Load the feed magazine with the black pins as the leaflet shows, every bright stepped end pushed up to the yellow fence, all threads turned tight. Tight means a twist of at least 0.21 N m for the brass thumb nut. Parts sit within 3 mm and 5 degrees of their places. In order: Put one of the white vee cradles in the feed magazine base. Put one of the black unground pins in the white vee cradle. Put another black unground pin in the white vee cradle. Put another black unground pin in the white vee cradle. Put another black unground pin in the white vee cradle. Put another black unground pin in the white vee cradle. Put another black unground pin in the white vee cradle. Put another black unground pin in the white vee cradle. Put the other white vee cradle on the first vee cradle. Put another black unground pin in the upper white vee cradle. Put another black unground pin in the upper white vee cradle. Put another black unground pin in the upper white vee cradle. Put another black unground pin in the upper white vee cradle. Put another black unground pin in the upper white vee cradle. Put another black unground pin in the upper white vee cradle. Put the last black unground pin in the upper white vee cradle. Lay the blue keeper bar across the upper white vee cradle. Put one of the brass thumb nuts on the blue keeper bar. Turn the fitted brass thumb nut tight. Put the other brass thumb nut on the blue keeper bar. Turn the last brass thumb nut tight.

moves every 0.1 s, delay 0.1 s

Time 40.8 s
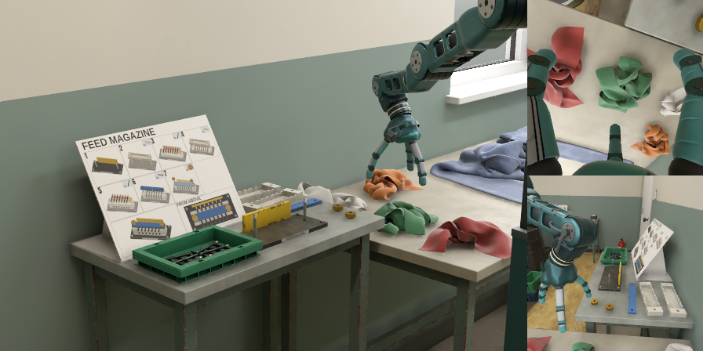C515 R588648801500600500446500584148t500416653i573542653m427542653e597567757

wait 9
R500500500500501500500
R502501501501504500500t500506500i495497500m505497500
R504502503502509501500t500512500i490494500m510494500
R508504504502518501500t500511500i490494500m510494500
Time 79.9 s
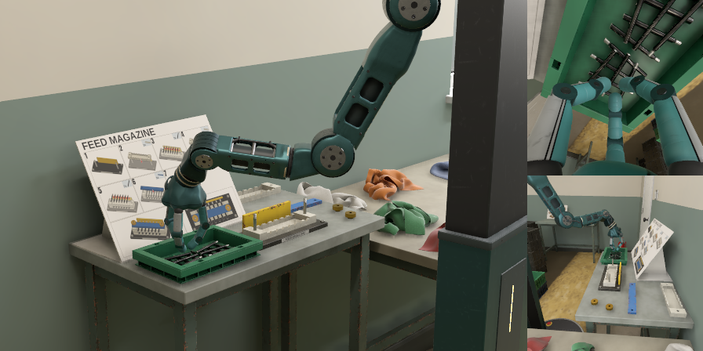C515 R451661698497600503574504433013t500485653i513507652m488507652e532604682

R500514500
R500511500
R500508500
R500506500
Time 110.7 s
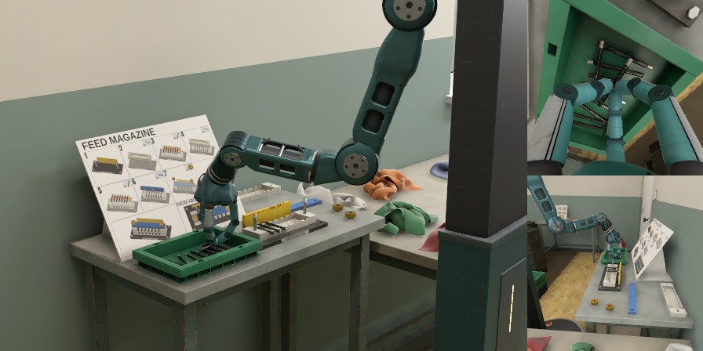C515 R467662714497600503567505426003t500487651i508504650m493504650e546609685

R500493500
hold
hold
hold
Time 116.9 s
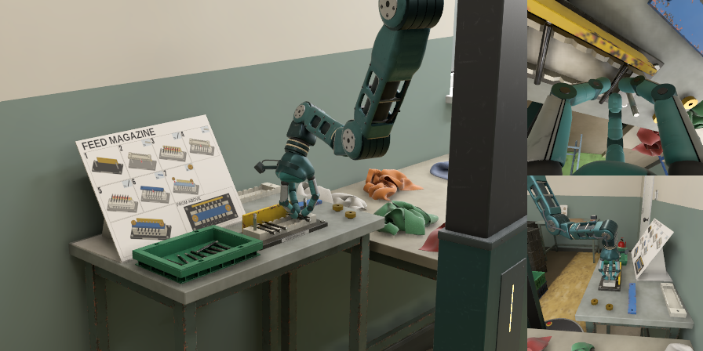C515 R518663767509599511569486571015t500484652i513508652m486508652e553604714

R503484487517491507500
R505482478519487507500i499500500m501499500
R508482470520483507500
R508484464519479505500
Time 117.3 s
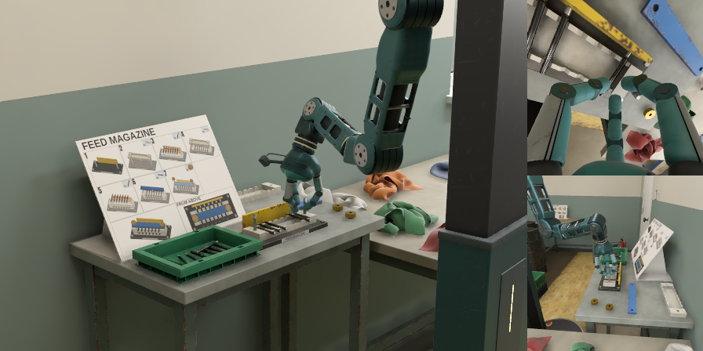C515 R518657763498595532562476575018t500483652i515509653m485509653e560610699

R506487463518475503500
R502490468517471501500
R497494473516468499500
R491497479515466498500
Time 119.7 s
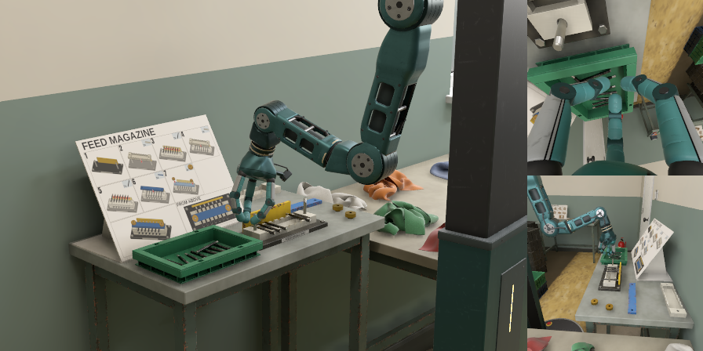C515 R485653720483592466524470408017t500483652i515509653m486508653e553611690

R473508496521464501500
R474508496518469501500
R474509496516474501500
R476509497512479501500
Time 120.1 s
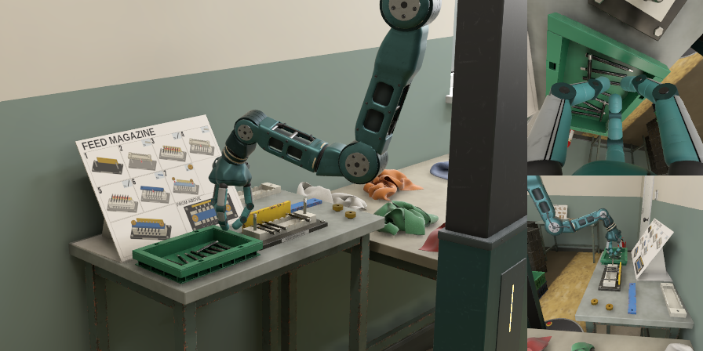C515 R474656719495599489569495427017t500483652i515509653m486508653e548610688

R478507498508484500500
R483505499505490500500
R489504499502494500500
R494502499
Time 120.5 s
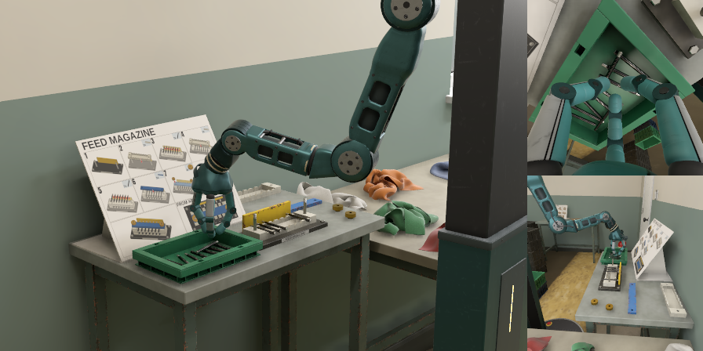C515 R465659719497600502584504446017t500483652i515509653m486508653e544609688

hold
R500500500
hold
hold
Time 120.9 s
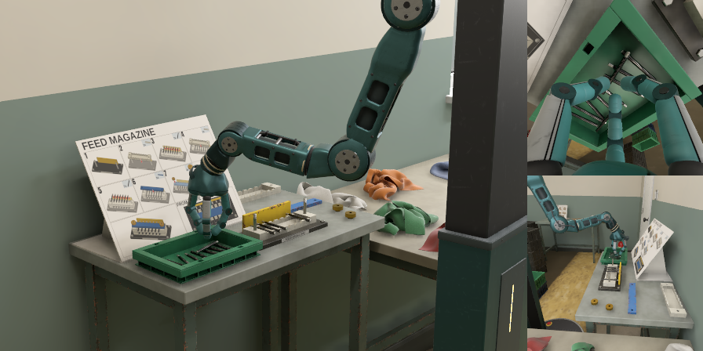C515 R463660718497600502585504448017t500483652i515509653m486508653e543608688

R500503500t500502499i497498498m503498498
R500507500t500506497i492496496m508496496
R500512500t500502499i498499499m502499499
R500515500t500503499i496498498m504498498
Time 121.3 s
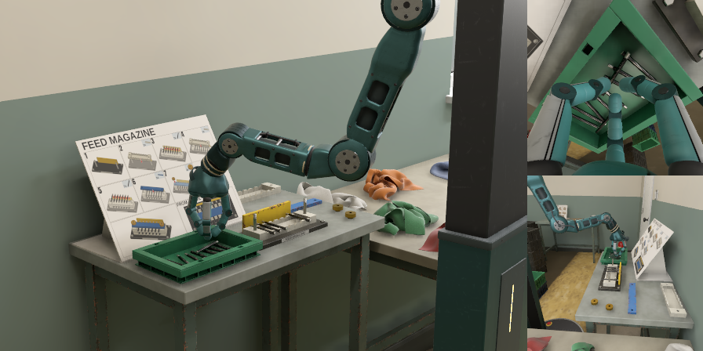C515 R463661719497600502585504448011t500486651i512507651m489507651e543608688

R500514500t500504498i495497497m505497497
R500511500t500504498i494497497m506497497
R500508500t500496502i505503503m495503503
R500506500
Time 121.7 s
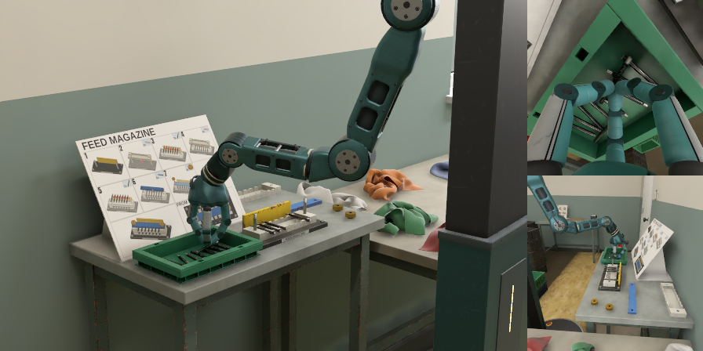C515 R463666719497600502585504448001t500490649i507504649m493504649e543608688

R500504500t500495503
Rt500497502
R501503500t500499501m498501501
Ri502501502
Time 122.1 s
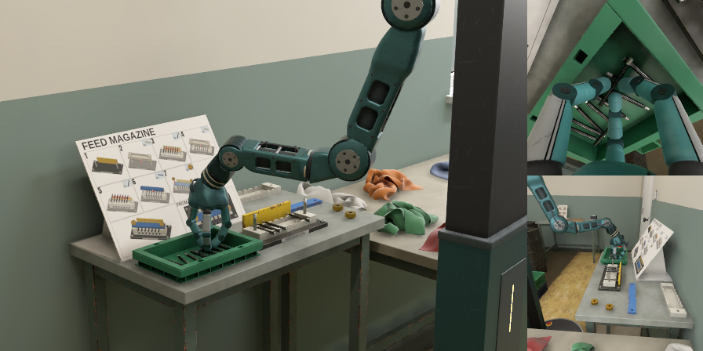C515 R463668719496600502585504448012t500484653i512507651m489507651e543608688

Rm497502502
Ri503502502
hold
Rt500504499i500500501m501500501
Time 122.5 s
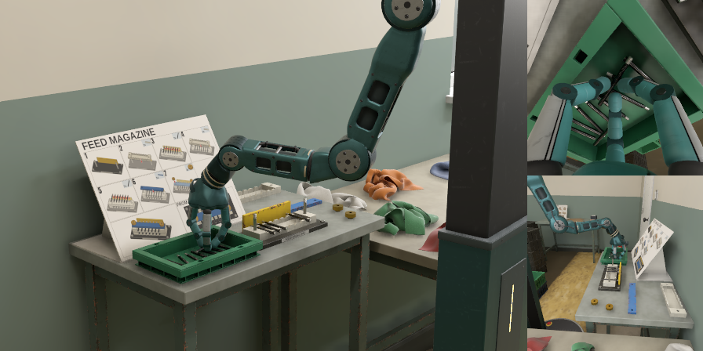C515 R463668719496600502585504448012t500484653i511507652m488507652e543608688

Rt500504498i497498499m502499499
Rt500507497i493496497m507496497
hold
Ri496498498m504498498
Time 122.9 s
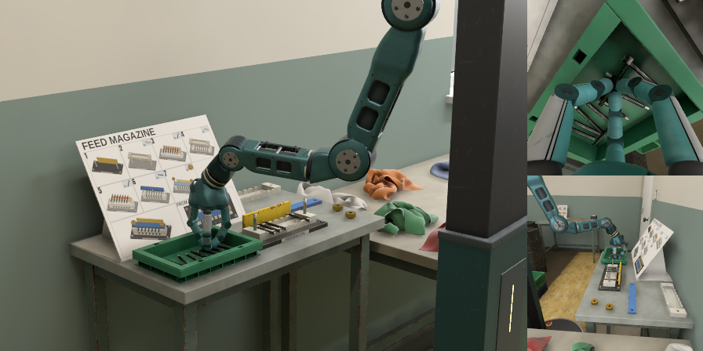C515 R463668719496600502585504448005t500488651i509505651m491505651e543608688

hold
hold
hold
R500501500
R500499500
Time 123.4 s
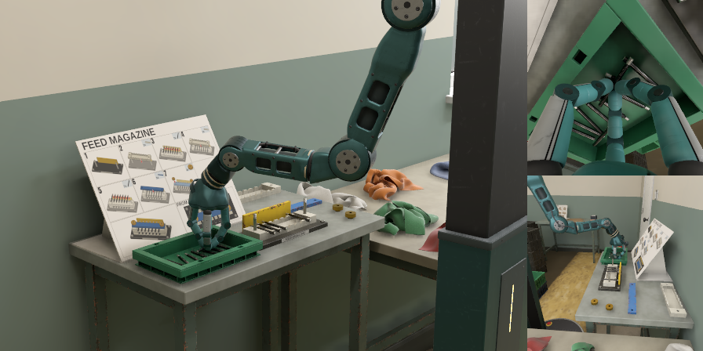C515 R463668719496600502585504448003t500488651i508504650m492504650e543608688

R500494500
R500489500
R500484500
R501482500
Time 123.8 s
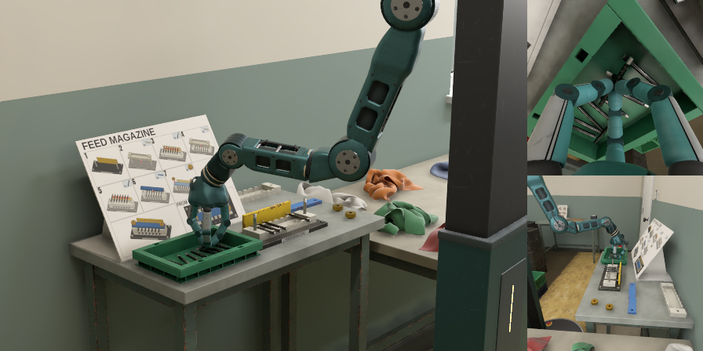C515 R463666719496600502585504448003t500488652i508504650m492504650e543608688

R500483500
R500488500
R500494500
hold
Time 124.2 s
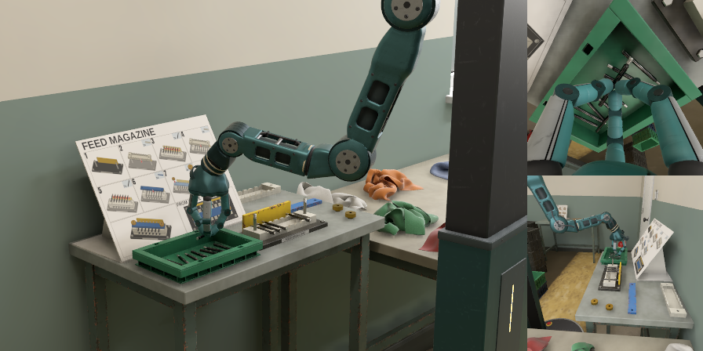C515 R463659719496600502585504448003t500488652i508504650m492504650e543608688

hold
R501498501498502500500
R503495503496505501500
R506491506494510502500
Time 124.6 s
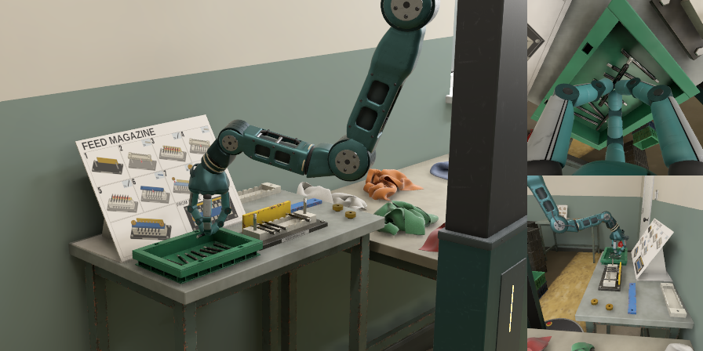C515 R463659719496600500584503446003t500488652i508504650m492504650e543608688

R509489509491515501500
R512487511488519500500
R512486512485523500500
R512488513481527499500
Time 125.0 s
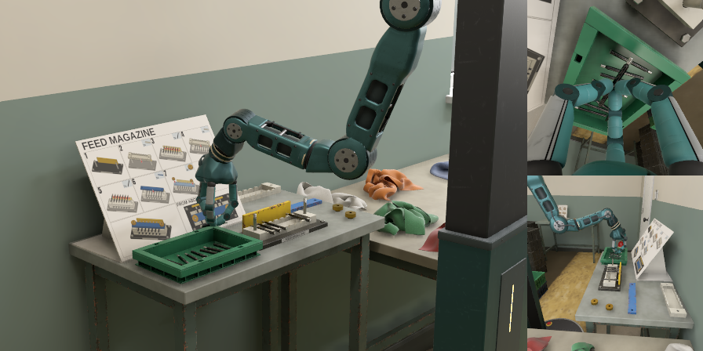C515 R467654722493599488570496429003t500488652i508504650m492504650e543608691

R512492513478530497500
R513494513476533494500
R513495512475536493500
R513495512475538493500
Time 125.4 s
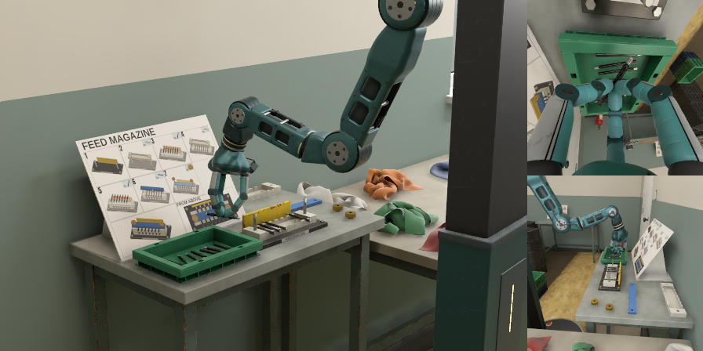C515 R472650726486591462533468411003t500488652i508504650m492504650e541606697

R513496511475540493500
R514496511477542494500
R515497511478544495500
R515498510481545497500
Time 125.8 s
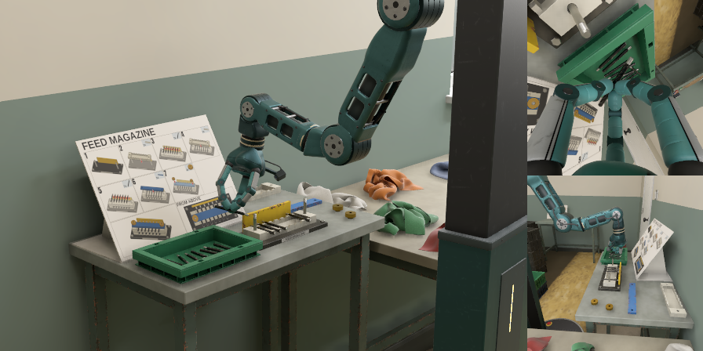C515 R477648731465577446479438425003t500488652i508504650m492504650e541604705

R515499509483545498500
R516499509484545498500
R516500509485545499500
R515501509486545499500
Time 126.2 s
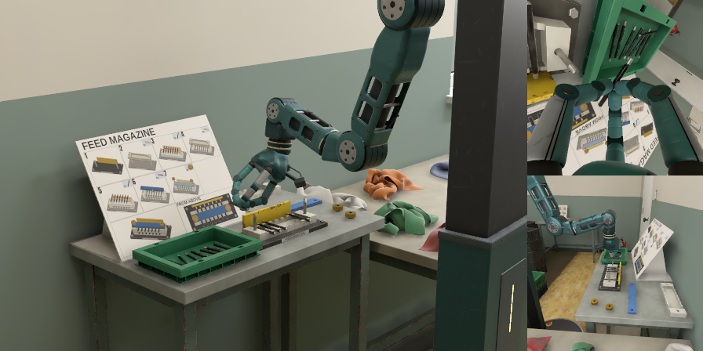C515 R483647735436566461442425469003t500488652i508504650m492504650e550607703

R515501508487544500500
R515500508487543500500
R515500509487542500500
R514500509486541499500
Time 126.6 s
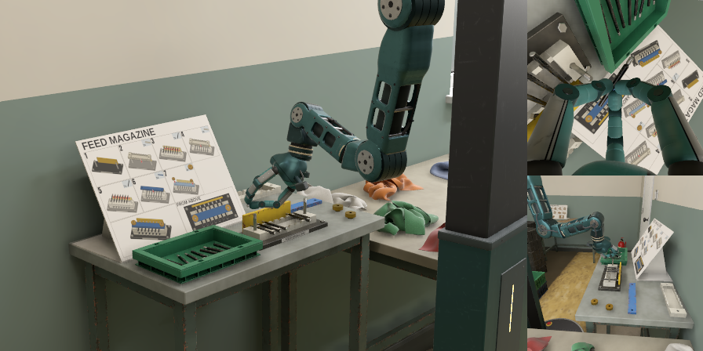C515 R488647739422562494439424522003t500488652i508504650m492504650e559611694

R513500509486540499500
R513500509485539499500
R513500510485537500500
R514500510484535499500
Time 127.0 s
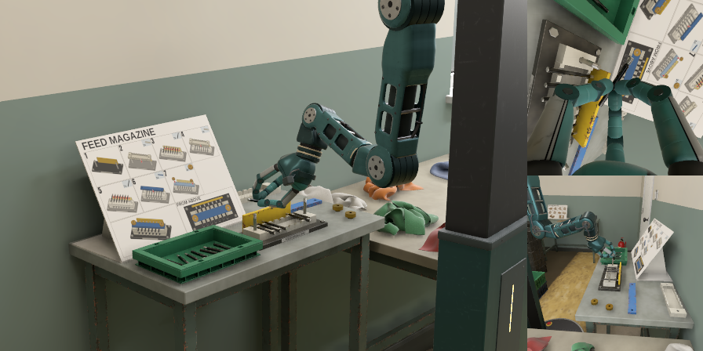C515 R494647744428565525463434565003t500488651i508504650m492504650e564612688

R514500510484534498500
R513499511483533498500
R513499511483531497500
R513499511483529497500
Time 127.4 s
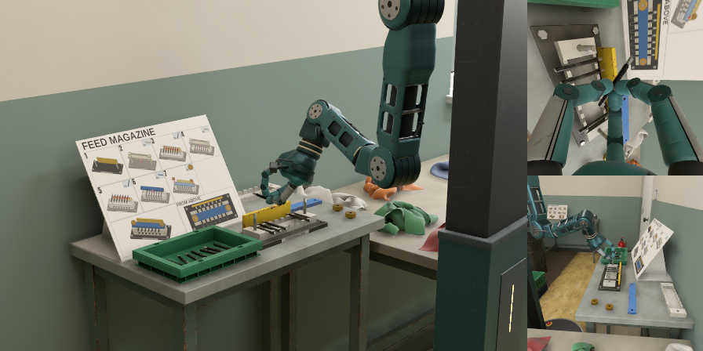C515 R500647748446574539499453588003t500488651i508504650m492504650e565613686

R513499511484528496500
R513499511484526495500
R513499511485524495500
R513500512486522495500
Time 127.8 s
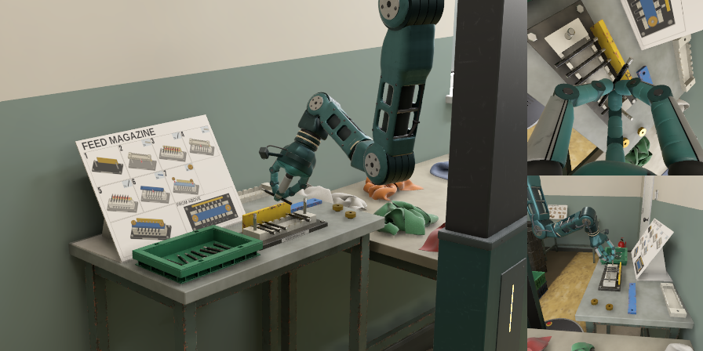C515 R506647753466586538531473591003t500488651i508504650m492504650e563612691

R513500512487521496500
R512502512487519496500
R512507511487517495500
R510514511485514493500
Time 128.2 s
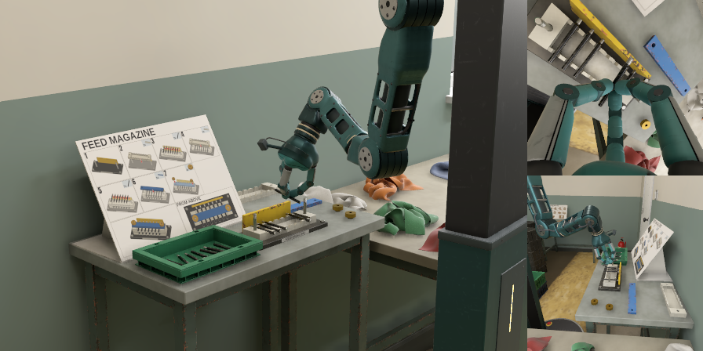C515 R512648757481594528555486582003t500488651i508504650m492504650e561611698

R508520512484512492500
R505525511484510491500
R503527509485508492500
R501523507489505494500
